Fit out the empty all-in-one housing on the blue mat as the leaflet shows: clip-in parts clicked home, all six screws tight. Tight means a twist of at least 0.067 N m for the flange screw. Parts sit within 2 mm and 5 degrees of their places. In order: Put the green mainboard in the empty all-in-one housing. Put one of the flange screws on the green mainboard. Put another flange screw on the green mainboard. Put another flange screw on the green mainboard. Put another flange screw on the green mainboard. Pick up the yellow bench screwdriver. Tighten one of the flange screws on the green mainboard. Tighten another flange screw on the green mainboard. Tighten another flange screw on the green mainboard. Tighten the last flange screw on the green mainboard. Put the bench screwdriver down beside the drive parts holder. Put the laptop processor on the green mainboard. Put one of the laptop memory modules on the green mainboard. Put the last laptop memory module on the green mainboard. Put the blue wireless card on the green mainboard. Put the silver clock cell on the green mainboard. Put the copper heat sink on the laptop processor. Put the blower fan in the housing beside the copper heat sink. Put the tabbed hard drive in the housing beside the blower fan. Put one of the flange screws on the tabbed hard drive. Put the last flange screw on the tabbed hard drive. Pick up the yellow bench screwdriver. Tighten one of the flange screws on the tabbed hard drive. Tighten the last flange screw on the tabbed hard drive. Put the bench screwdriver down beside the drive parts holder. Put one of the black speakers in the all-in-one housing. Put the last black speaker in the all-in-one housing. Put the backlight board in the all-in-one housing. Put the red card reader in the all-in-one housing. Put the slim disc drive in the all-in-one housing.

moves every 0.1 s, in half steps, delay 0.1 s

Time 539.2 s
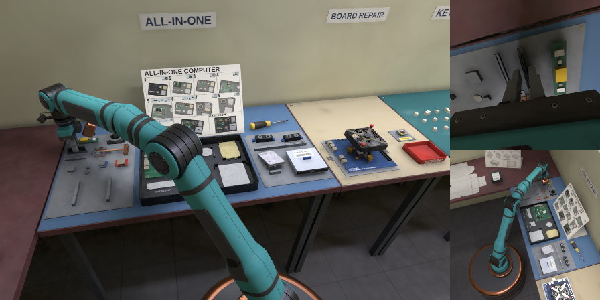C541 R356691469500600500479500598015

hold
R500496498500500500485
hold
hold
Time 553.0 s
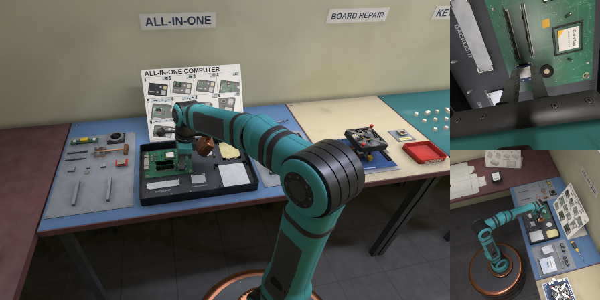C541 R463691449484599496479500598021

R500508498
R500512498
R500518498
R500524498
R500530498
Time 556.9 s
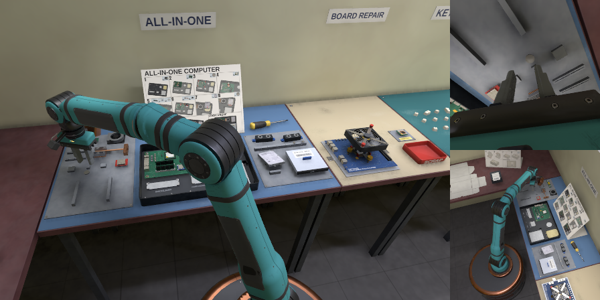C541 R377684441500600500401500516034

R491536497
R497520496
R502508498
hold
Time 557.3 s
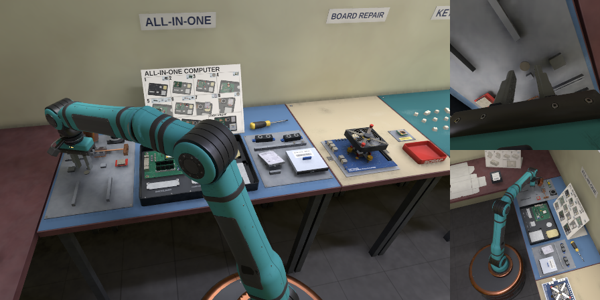C541 R375690441500600499401500513034

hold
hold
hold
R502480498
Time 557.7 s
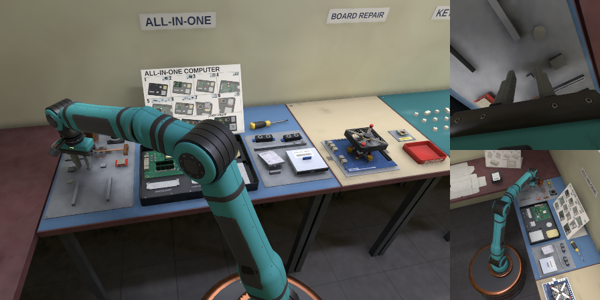C541 R375690441500600499401500513034

R502464498500504500500
R497450494500520500500
R492450489502542500494
R482458479502566500500
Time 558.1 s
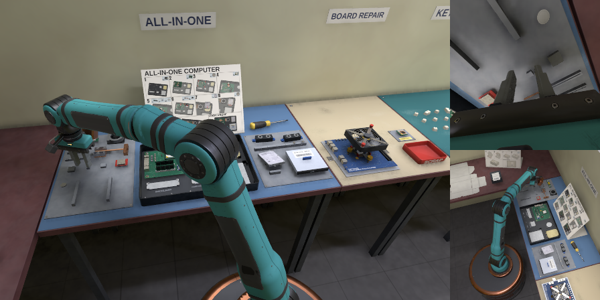C541 R375685441500600499402500519034

R476468468500582500500
R469480464500592500500
R469488461500596500500
R468498461500596500500
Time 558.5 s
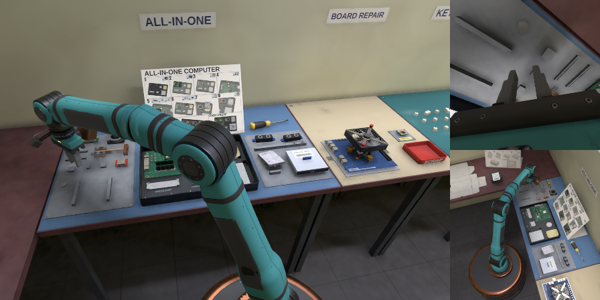C541 R371680437500600500419500558028

R468504461500594500500
R473512467500586500500
R478520472500574500500
R485532481500558500500
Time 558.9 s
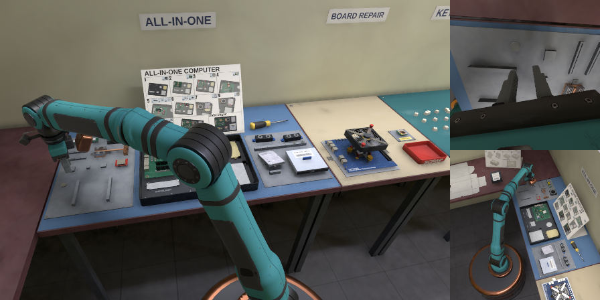C541 R366682431500600500457500590028

R492538488500540500500
R497538495500524500500
R501532496
R503520497
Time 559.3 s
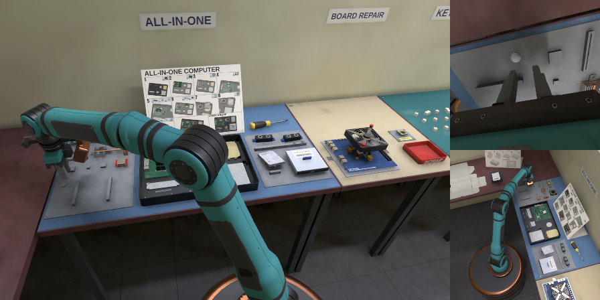C541 R364688429500600500478500598028

hold
hold
hold
hold
R502484500
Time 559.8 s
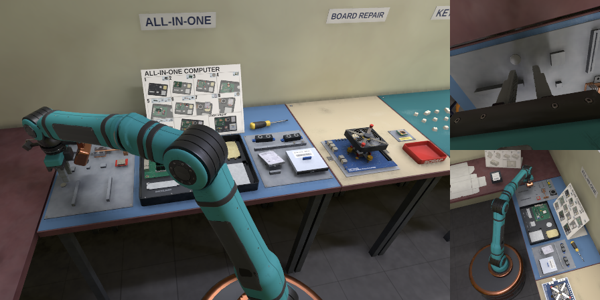C541 R364690429500600500479500598028

R500472498
R495458493500504500500
R488454487500510500506
R480466477500516500500
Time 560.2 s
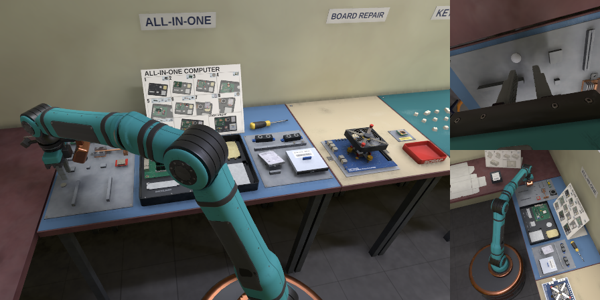C541 R364686429500600500480500598028

R473488472500520500500
R476512474500518500500
R484530482
R495534491500508502500
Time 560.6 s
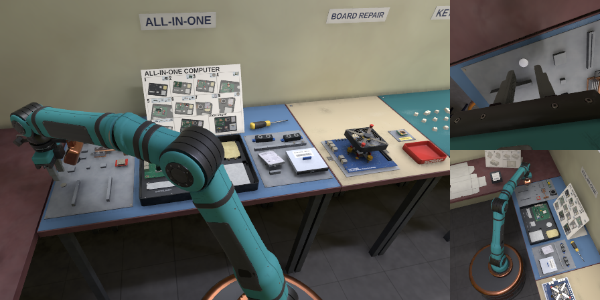C541 R360685425500600500489500599034

R500528496
hold
R502506498500500500500
hold
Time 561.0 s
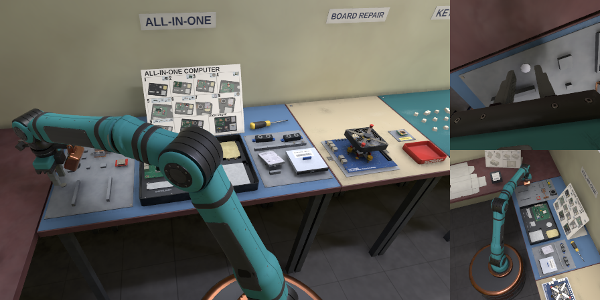C541 R359689425500600500492500600034

hold
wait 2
R500504498500498500500
R500512498500496500500
R500520498500494500500
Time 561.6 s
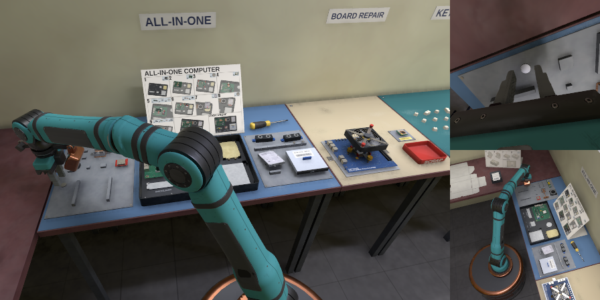C541 R359690425500600500491500600034

R500522498500492500500
R500520498
R500518498
R502514498
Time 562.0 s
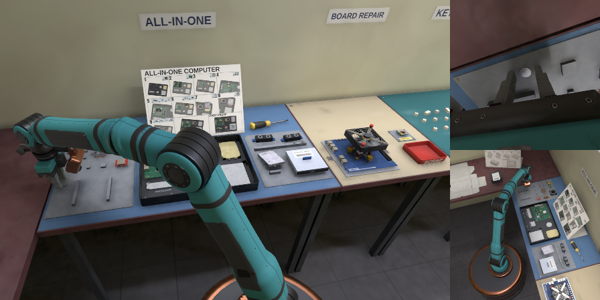C541 R359693424500600500488500599034

R502510498
hold
hold
hold
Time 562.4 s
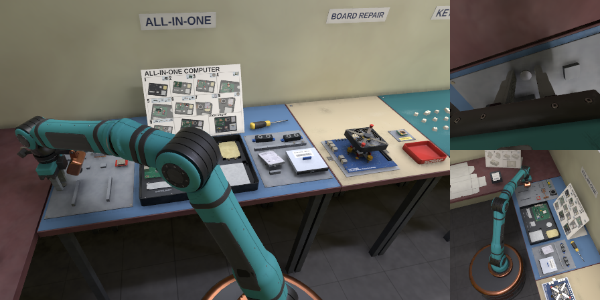C541 R359696424500600500487500599034

R502498498502500500497
hold
R502498498500500500497
hold
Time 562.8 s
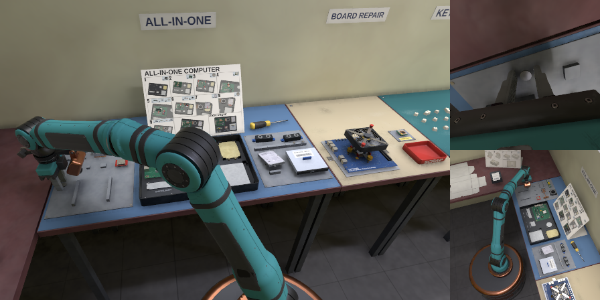C541 R359696424500600500487500599031

R502498498500500500497
hold
R502498498500500500497
hold
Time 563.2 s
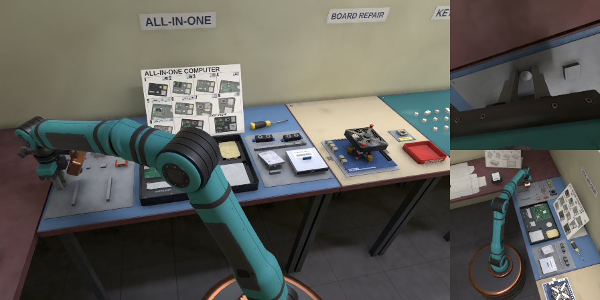C541 R359696424500600500487500599024

R502498498500500500497
hold
hold
hold
R498496500
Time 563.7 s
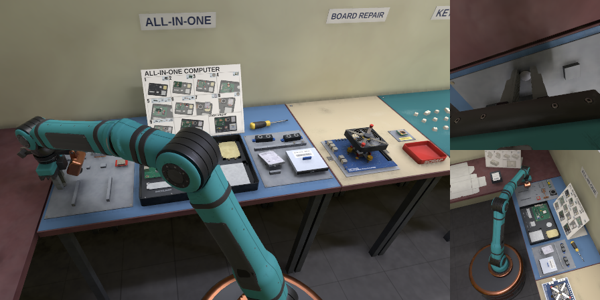C541 R359696424500600500487500599019

R492496499
R484496496
R476498495
R476498495
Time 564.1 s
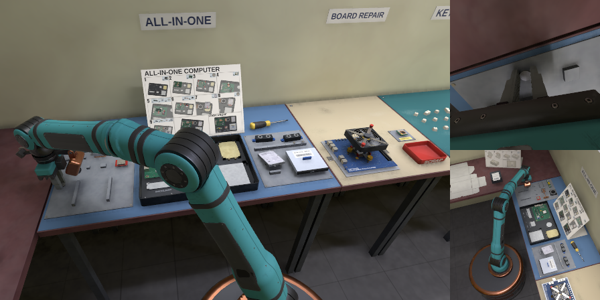C541 R357696424500600500487500599019

R486498496
R496496498
hold
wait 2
R502496498500500500509
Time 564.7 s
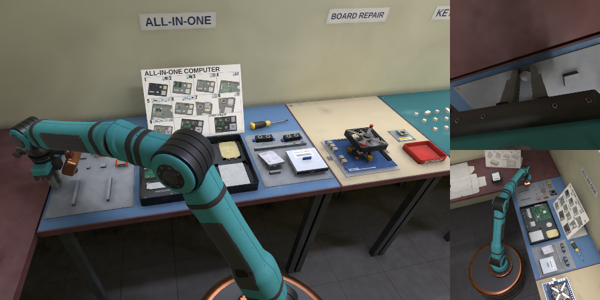C541 R355696424500600500487500599019

hold
hold
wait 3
R506498499
R510498499
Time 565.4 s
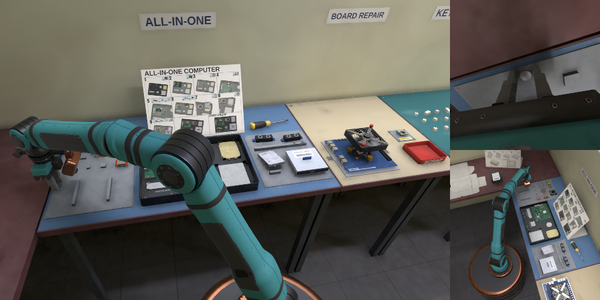C541 R355696424500600500487500599028

hold
R508496499
hold
R504496499500500502472
